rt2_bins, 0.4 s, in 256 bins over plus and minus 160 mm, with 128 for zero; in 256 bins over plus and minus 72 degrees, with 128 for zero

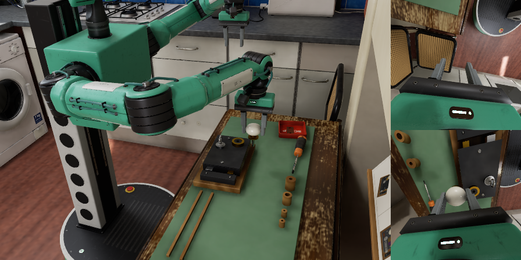R 596 -61 894, 0 0 -100, -100 -2 0, 47. L 418 367 1023, 1 0 -100, -100 -5 -1, 50. Base. Camera 785 -1013 1469, -32 80 -51, 94 35 -5

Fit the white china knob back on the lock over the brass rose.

0 89 153 128 128 128 128 169 128 128 128 128 128 128 139 128 128 128
